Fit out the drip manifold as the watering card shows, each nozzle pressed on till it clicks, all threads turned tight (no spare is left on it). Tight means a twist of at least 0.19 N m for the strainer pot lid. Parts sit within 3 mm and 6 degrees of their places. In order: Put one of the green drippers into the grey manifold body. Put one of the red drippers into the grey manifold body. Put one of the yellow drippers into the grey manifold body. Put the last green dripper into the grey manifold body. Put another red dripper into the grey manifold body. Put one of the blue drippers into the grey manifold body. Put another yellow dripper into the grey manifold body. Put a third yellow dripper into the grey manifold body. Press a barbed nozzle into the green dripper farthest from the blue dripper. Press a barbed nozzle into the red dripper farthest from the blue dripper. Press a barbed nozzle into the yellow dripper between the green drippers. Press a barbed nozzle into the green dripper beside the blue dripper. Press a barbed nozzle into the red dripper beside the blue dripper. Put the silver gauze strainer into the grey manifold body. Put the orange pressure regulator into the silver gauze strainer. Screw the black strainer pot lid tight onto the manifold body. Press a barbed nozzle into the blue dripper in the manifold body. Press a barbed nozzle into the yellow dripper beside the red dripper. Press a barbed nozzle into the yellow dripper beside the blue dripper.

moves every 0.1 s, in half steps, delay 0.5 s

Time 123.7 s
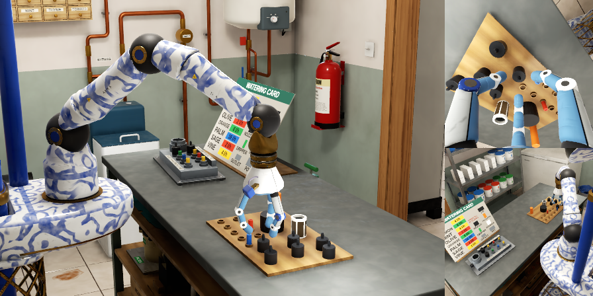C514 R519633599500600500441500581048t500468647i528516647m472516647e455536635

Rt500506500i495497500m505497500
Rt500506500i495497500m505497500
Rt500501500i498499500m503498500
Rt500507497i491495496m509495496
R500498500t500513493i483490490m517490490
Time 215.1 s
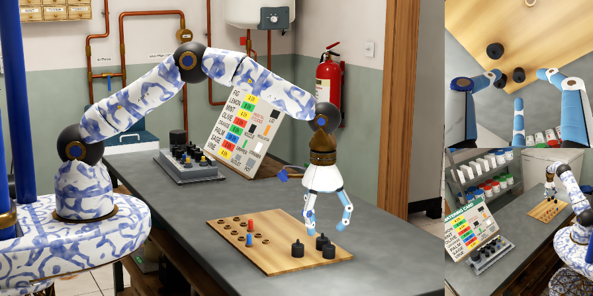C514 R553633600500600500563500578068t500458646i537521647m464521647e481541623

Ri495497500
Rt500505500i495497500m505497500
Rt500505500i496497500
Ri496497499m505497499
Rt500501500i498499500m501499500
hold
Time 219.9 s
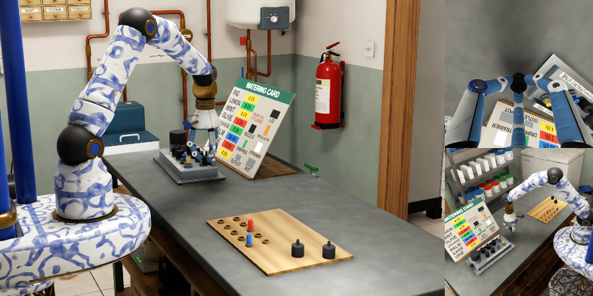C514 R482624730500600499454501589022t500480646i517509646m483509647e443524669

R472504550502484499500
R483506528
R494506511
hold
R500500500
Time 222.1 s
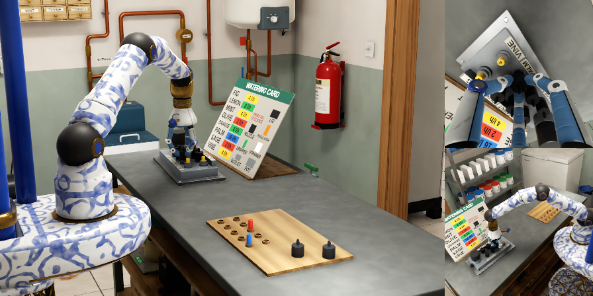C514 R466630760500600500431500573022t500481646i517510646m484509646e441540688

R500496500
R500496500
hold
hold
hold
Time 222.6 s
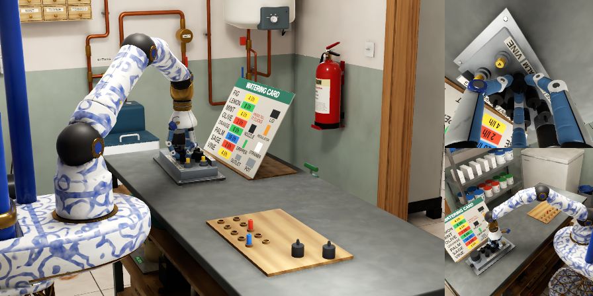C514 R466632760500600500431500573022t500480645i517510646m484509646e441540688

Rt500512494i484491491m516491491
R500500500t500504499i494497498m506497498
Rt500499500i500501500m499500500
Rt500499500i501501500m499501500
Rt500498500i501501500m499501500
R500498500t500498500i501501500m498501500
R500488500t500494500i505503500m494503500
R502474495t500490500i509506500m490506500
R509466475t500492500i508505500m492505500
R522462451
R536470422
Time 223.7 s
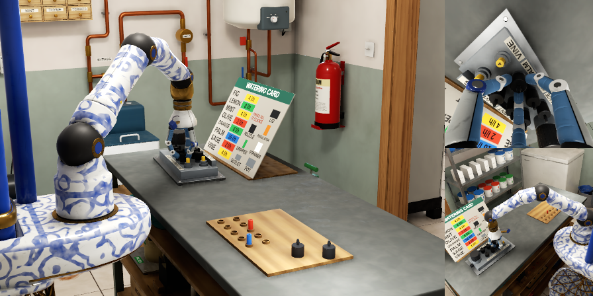C514 R466632760500600500431500573028t500477646i519511647m482510646e441540688

R544480399m499501500
R549488384
R552494381
R553498378
R554500380
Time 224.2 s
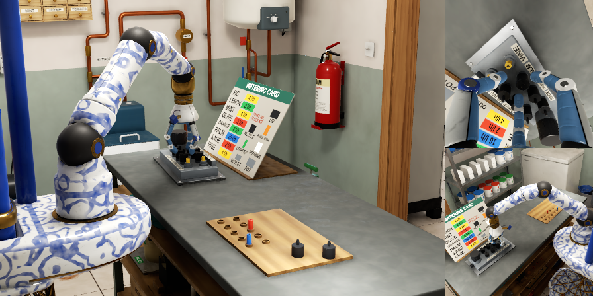C514 R469624753500600500431500573048t500468646i528516647m473516647e442531679

R553500378
R553502378
R554504380e498480451
R554504380e498484456
R552504381
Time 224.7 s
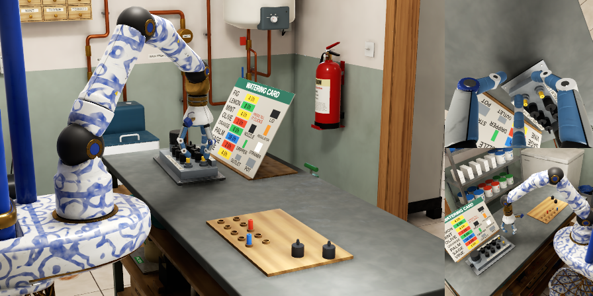C514 R482622722500600501431500573049t500468646i528516647m472516647e443519660

R553506378
R551508379
R552506381
R554506380499500498500
R553508378
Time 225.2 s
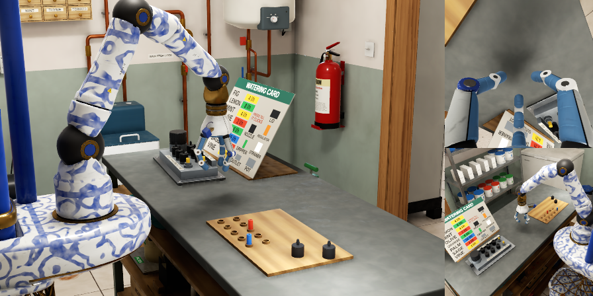C514 R496623690500600500431500572049t500468646i528516647m472516647e444514646

R552508381
R554510380
R553510378
R553510378
R552510381
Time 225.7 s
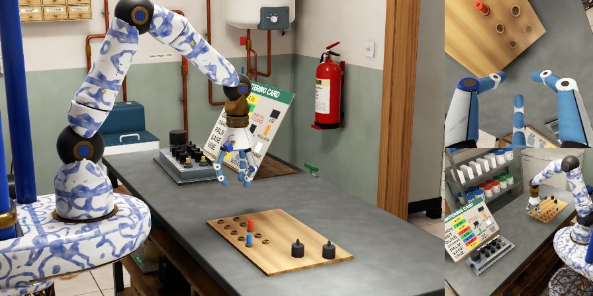C514 R510625657500600500431500572049t500468646i528516647m472516647e448514636

R552512381
R551512383e542532460
R549514389499498498500e542536460
R543514406
R533512425
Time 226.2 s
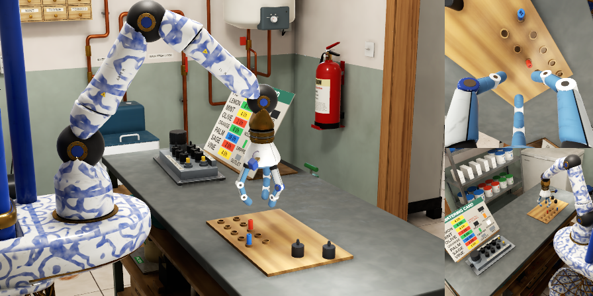C514 R524628625500600500431500572049t500468646i528516647m472516647e458519625

R523512448
R514512469
R508506486
hold
hold
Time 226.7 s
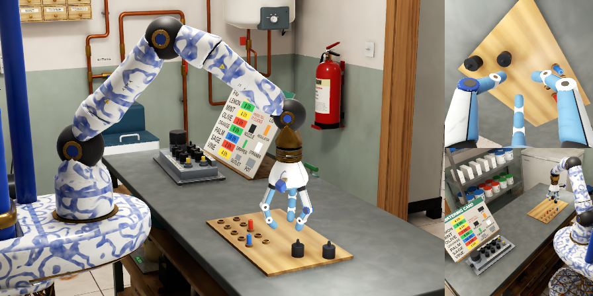C514 R536631597500600501430499572049t500468646i528516647m472516647e469528614

hold
R501520502t500504500i495497500m504497500
R503538501
R503540501t500504500i495497500m504498500
R500530500t500504500i495497500m504498500
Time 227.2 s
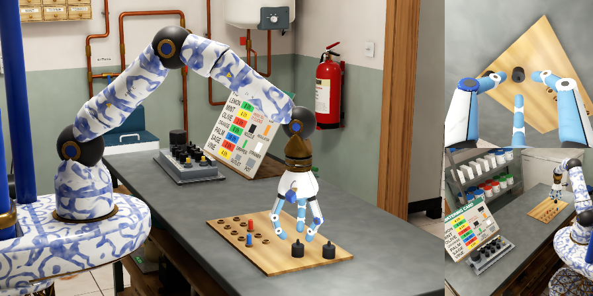C514 R538633591500600500431500572049t500468646i528516647m472516647e471531612

R498516501t500504500i495497500m504498500
Rt500504500i495497500m504498500
Rt500504500i495497500m504498500
Rt500504500i495497500m504498500
Rt500504500i495497500m504497500
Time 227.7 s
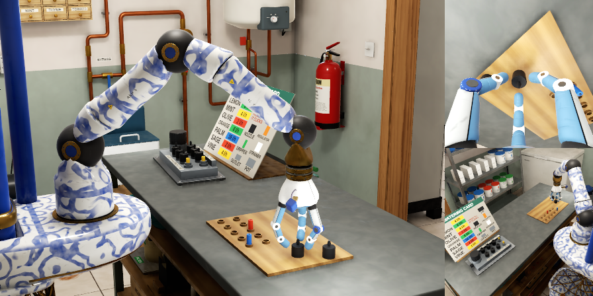C514 R539640591500600500430500572039t500472646i523514647m476514647e473534611

R500498500t500499500i499499499m505497500
R500488500t500505498i491495496m508496497
R498476505t500512494i484491490m515491491
R489470528t500518491i478488486m521488486
R481470557m520489487
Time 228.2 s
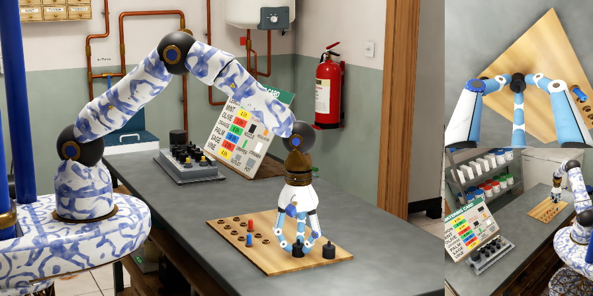C514 R539641591500600500430500572027t500478646i517510647m481511647e474534611

R470476587t500517493i480488488m520489488
R462480605t500516493
R456482618
R456484623501498502500
R454484625e464474555
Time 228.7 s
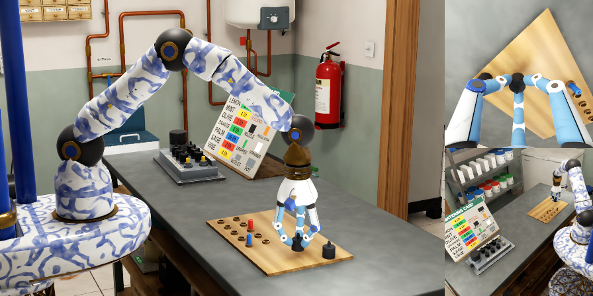C514 R538637593500600500431500572023t500479646i515508646m483510646e471531613

R456486623
R456488623
R455488621
R454488625501498502500
R456490623
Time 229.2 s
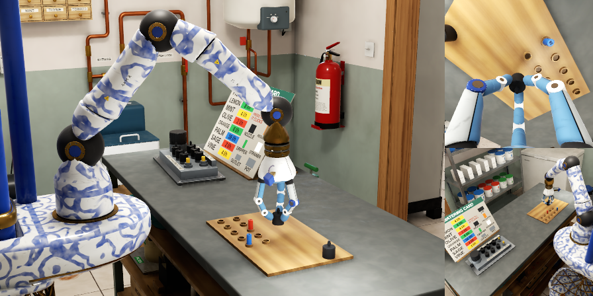C514 R527631624501600500430501571022t500479646i515508646m483510646e460520628

R456490623
R456490623
R454490625
R456492623
R456492623501498502500i481488488m519488488
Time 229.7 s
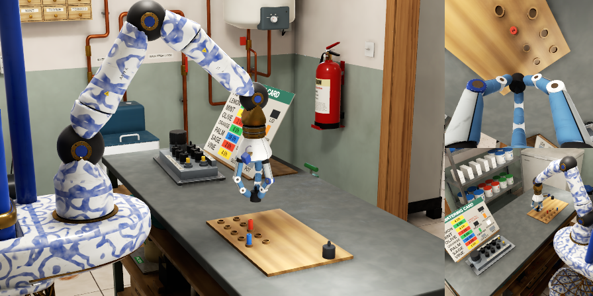C514 R516628654501600499430501571022t500479646i515508646m483510646e453517637

R456492623e491516555
R456492623
R454492625
R454494625502498499500
R456496623
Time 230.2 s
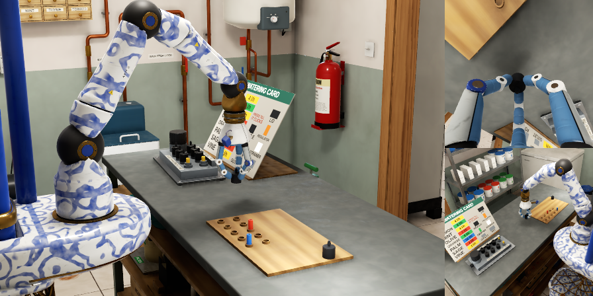C514 R503626690500600499429501571022t500479646i515508646m483510646e449518651

R457496620
R458496613
R463498598
R470502578502498499500
R482504552
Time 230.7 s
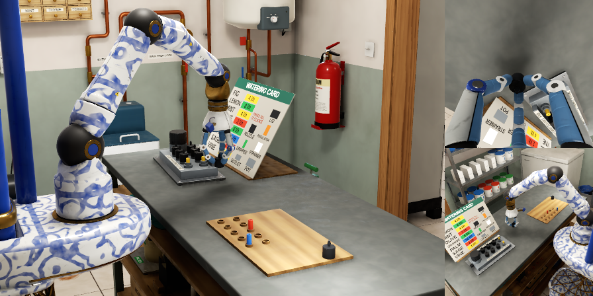C514 R492624723500600499428501570022t500479646i515508646m483509646e448526668

R490506534
R495506515
hold
hold
hold
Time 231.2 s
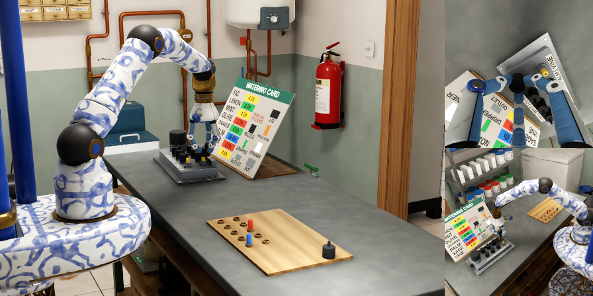C514 R482624749500600499428501569022t500479646i515508646m483509646e446536682

Rt500517492i482488489m518487489
hold
hold
hold
R500506500
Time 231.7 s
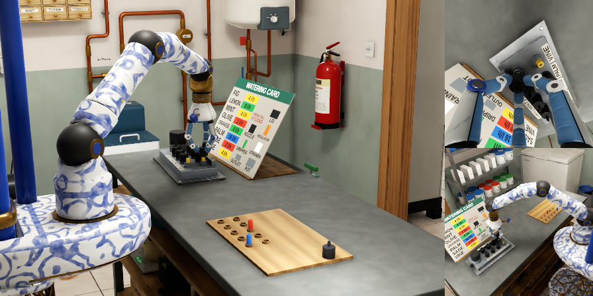C514 R481625752500600500428500569022t500479646i515508646m483509646e446538683

R500514500
R500520500
R500520500
R500518500
R500514500
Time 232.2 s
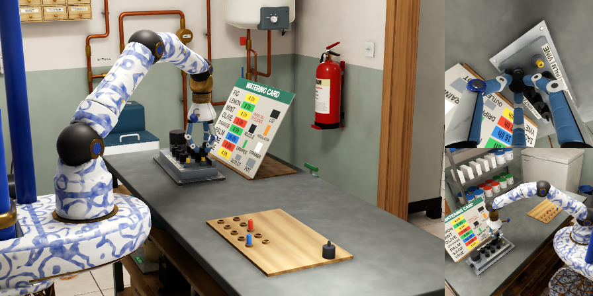C514 R481625752500600500428500569022t500479646i515508646m483509646e446538683

R500514500
R501518497
R501522497
R500524500
hold
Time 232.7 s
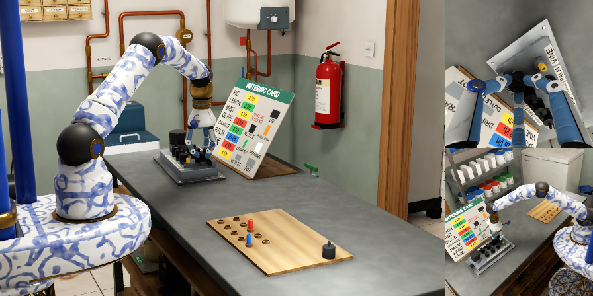C514 R481630752500600500428500569022t500479646i515508646m483509646e447539684

Rt500516493i480489488m520489489
R501504497
R501496497
R502496499
hold
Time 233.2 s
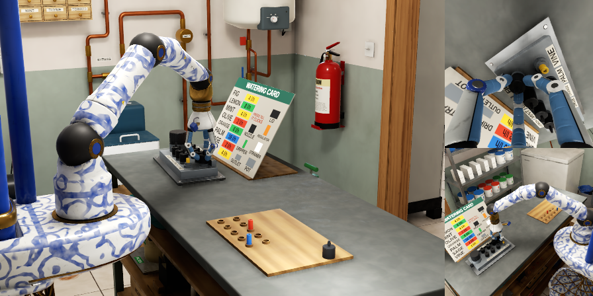C514 R481632752501600500428500569022t500479646i515508645m483509645e447540684

hold
Rt500512495i484490491m515491492
R502500499t500504499i494497498m505497498
Rt500499500i501500500m499500500
Rt500499500i501500500m499501500
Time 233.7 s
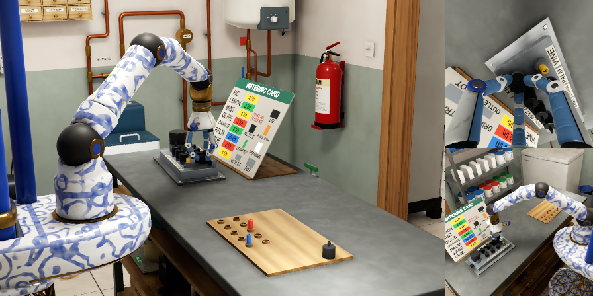C514 R481631752500600500428500569023t500479646i515509646m483510646e447540684

Rt500498500i501500500m499501500
R499498498t500498500i501501500m498501500
R499488498t500494500i506503499m495502500
R501474497t500491500i512507499m490505500
R508456486t500493500i510506500m492504500
R515444468m495503500
R528450435
R543462406t500499500i501500500e498446441
R551476390
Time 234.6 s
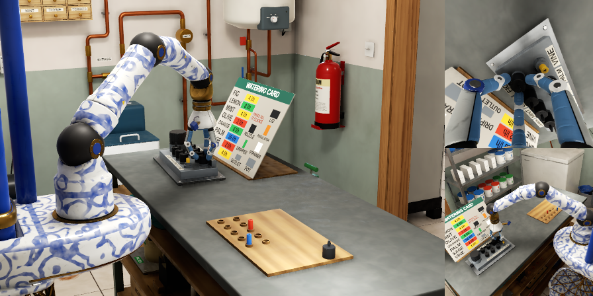C514 R482629752500600500428500569037t500472646i521513646m477513646e447539683

R556486384498502501500
R555494382
R556498379
R556502379
R556504379
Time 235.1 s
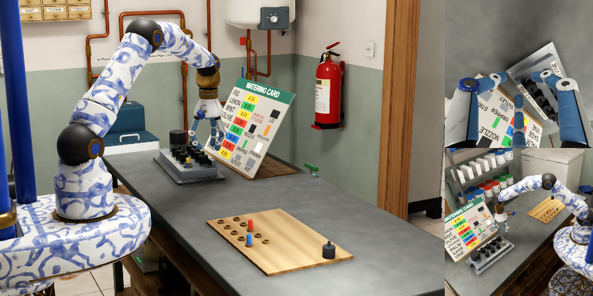C514 R490618733501600501428500569049t500468646i528516646m472516646e447527670

R557504381
R554506380500502500500
R555508382
R556510379
R557510381
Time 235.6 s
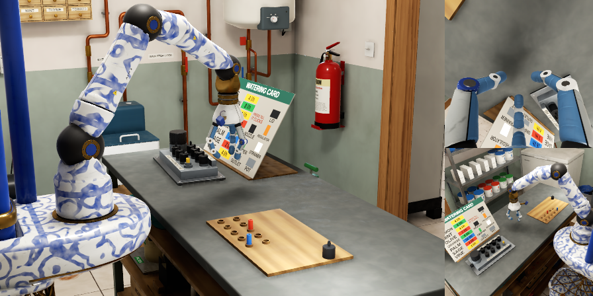C514 R505618701500600500428500570049t500467646i528516646m472516646e449519654

R555512382
R555512382e527510470
R555514382
R557514381
R555514382
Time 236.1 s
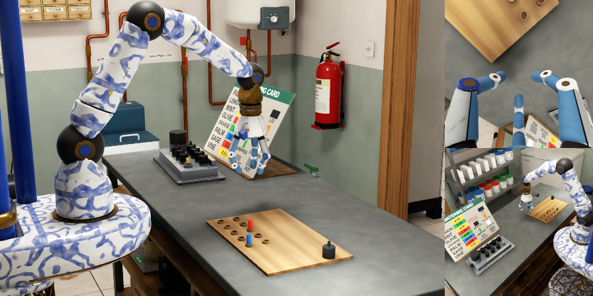C514 R519620669500600501429499570049t500467646i528516646m472516646e454518642

R555514382
R555516382499502498500
R555518382
R555518382
R554518385
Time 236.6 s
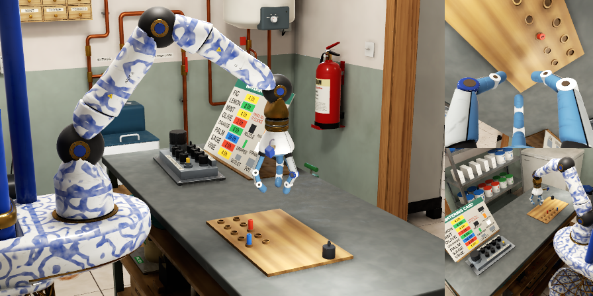C514 R534624638499600500429499570049t500467646i528516646m472516646e463522632

R550518392
R543518406
R534518427
R523516450
R516512470
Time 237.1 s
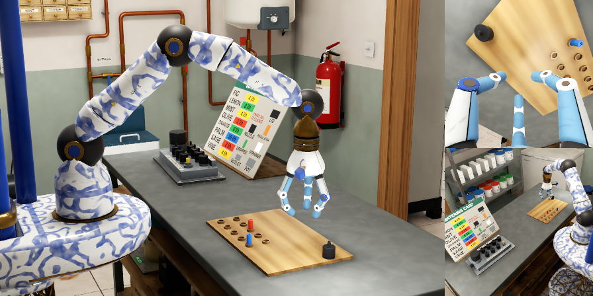C514 R548628607499600501429499571049t500467646i528516646m472516646e475533618

R508506486
hold
hold
hold
hold
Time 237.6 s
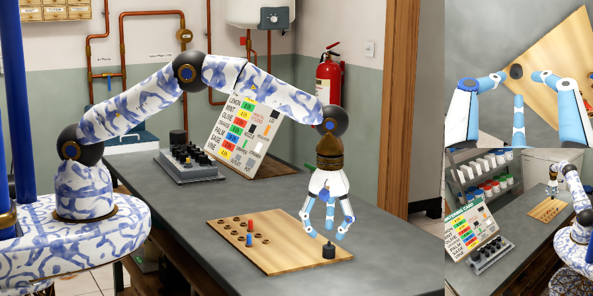C514 R556633589499600500429499571049t500467646i528516646m472516646e482545609

R500520500t500502500i498499500m502499500
R500538500t500504500i496498500m504498500
R500540500t500504500
R498530501t500504500i496498500m504498500e507510508
R498516501t500504500i496498500m504498500e504504509
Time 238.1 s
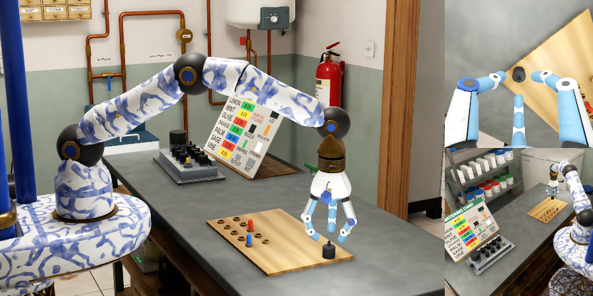C514 R556633588500600500430500571049t500467646i528516646m472516646e482545609

Rt500504500i496498500m504498500e500500504
R500500500t500504500i496498500m504498500
Rt500504500i496498500m504498500
Rt500504500i496498500m504498500
R500498500t500504500i496497500m504498500
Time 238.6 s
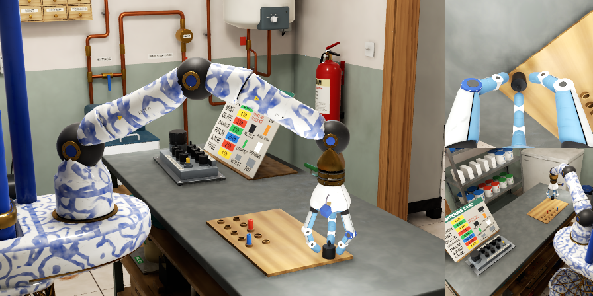C514 R556641588500600500430500571038t500473646i523514646m477514646e484548610

R500486500t500504500i496497500m504497500
R498476505t500502499i496497498m504497498
R487470527t500509496i488493494m512493494
R473472551t500515492i481489488m519489488
R457476577t500517492i479489488m521489488
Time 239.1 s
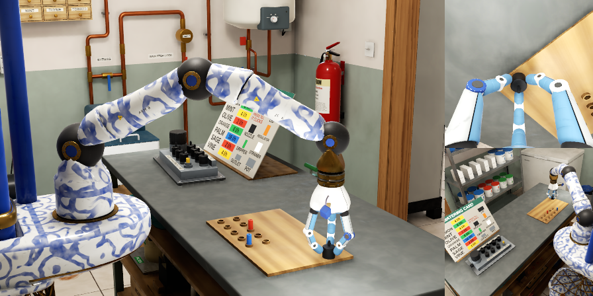C514 R556641588500600500429500571027t500479646i518511647m482511647e484548610

R445480595i480489488m520489488
R441482607
R439484612
R437486613
R435486614
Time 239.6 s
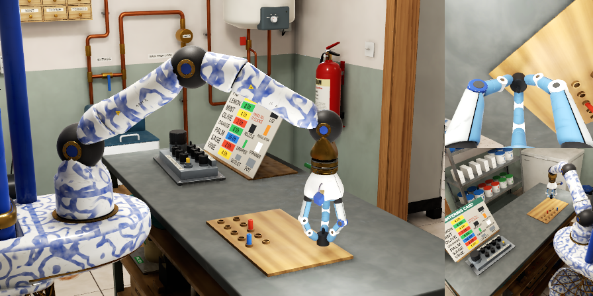C514 R552635596500600500430500571023t500480646i517509646m483510646e480542613

R437488613
R437488615
R439490614
R437490613
R437490613e464484544
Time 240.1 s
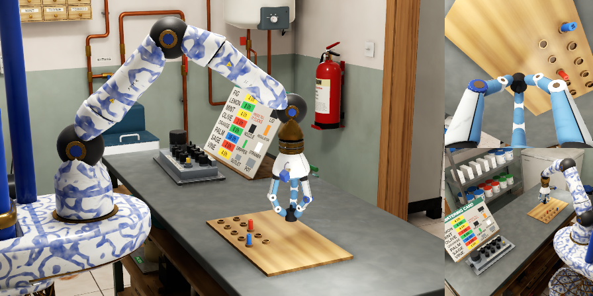C514 R535631627501600500429501571023t500481646i517510646m483510646e466524628

R437490615
R437492615
R439490612501500502500
R437492613
R437492613
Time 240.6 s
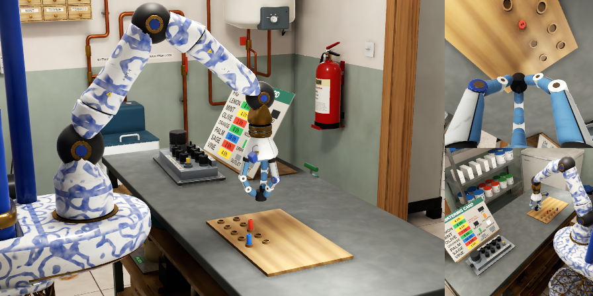C514 R518628658501600500429501571023t500481646i517510646m483510646e454518639

R439492612
R437492613
R439494612
R437494613
R439494612
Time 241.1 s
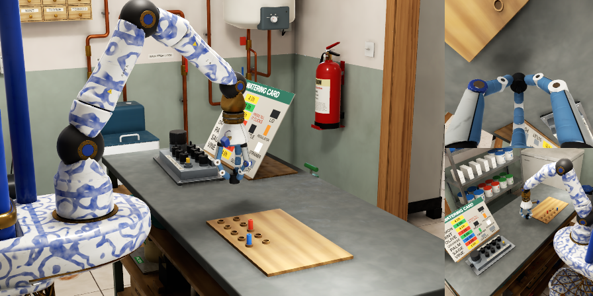C514 R502626688501600500430501571023t500481646i517510646m483510646e447517649

R439494612e484524558
R440496609
R442498604
R451500588
R460502569i480490488
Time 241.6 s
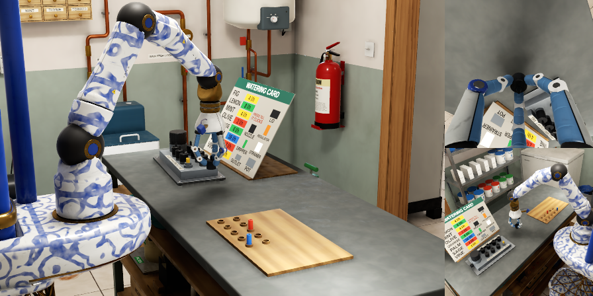C514 R485624718501600500430501571023t500481646i517510646m483510646e444520662

R471504548
R482506531
R493504516
R500502504500500500500
hold
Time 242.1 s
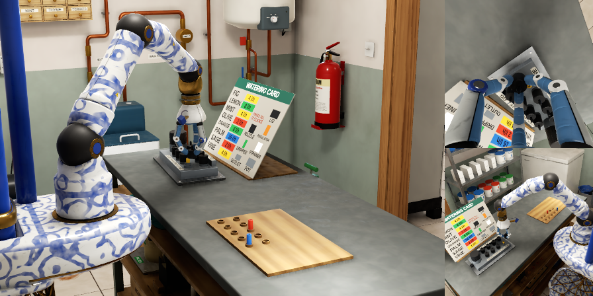C514 R471624744500600500430501571023t500481646i517510646m483510646e440528676

hold
R502506499
R502514499
R502518499
R500518500
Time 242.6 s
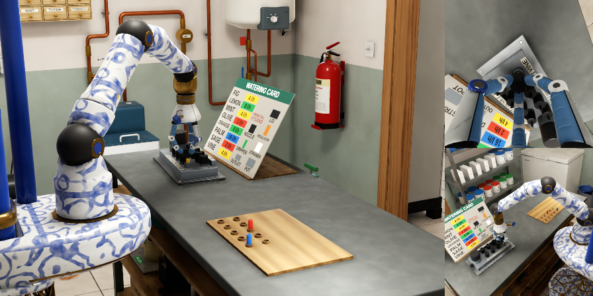C514 R469625748500600500430500571022t500481646i516510646m483510646e440530679

R500518500
R500516500
R500516500
R499518498
R499520498
R500522500
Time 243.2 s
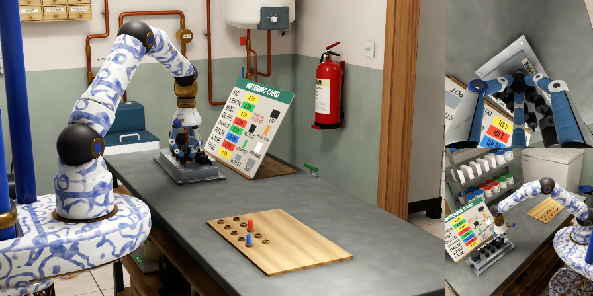C514 R469629748500600500430500571022t500481646i516510646m483510646e441532680

R500520500
Rt500515493i481489490
R500502500
R500494500
hold
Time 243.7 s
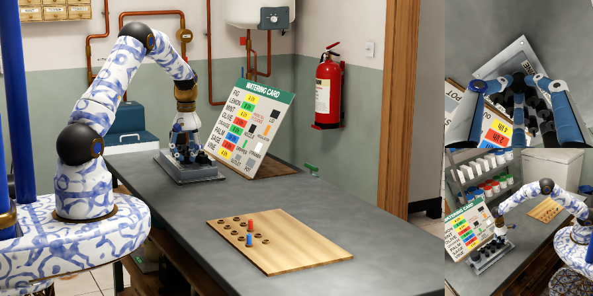C514 R469631748501600500430500571022t500481646i516510645m483509645e441532681

hold
Ri480488488
hold
Rt500511495i485491492m515491492
Rt500504499i495497498m505497498
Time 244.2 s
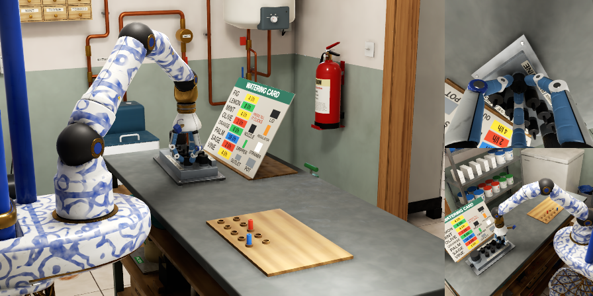C514 R469631748500600500430500571023t500481646i517510646m483509645e441533681

Rt500499500i500501500m499500500
R502500499t500499500i501501500m499501500
Rt500498500i501501500m499501500
Ri502501500m499501500
R499498498t500494500i505503500m495503500
R499488498t500489500i512506500m490506500
R500474500t500484500i515508500m486508500
R499454498t500482500i516509500m483510500
R496434495t500485500i513508500m486508500
R487418477t500490500
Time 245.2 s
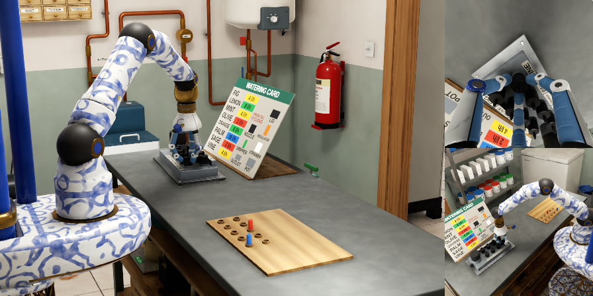C514 R470631748500600500430500571030t500477646i520512646m480511646e441532681

R477414457
R466424436
R457444422
R457464422
R460478432
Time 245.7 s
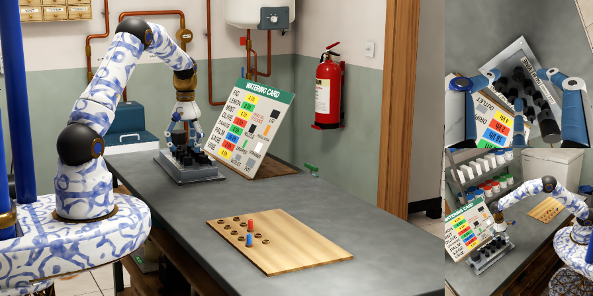C514 R468618746501600500430500571075t500454646i539523646m460523646e438527676

R472490451
R483496468
R492498486
hold
R500500500
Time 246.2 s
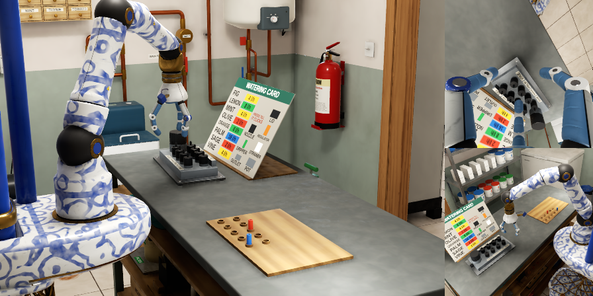C514 R458604728501600501430500571079t500452646i541524646m459523646e429513657

hold
hold
hold
hold
hold
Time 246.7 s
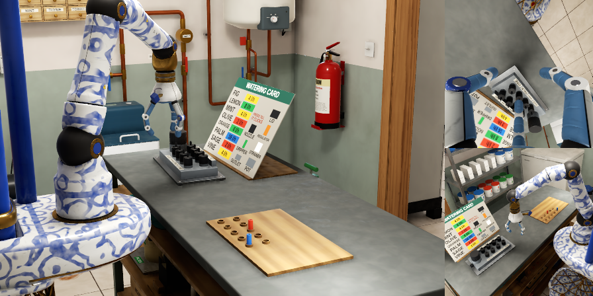C514 R456604724501600500430500571079t500452646i541524646m459523646e427511654

hold
hold
hold
hold
hold
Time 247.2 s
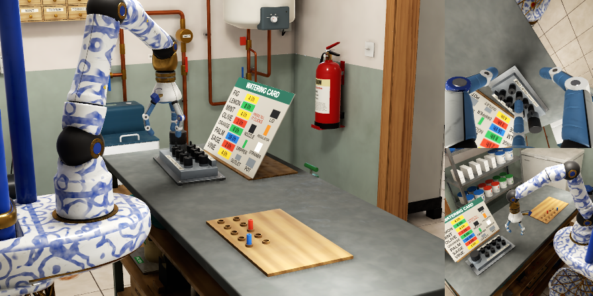C514 R456604724500600500430500571079t500452646i541524646m459523646e427511654

hold
hold
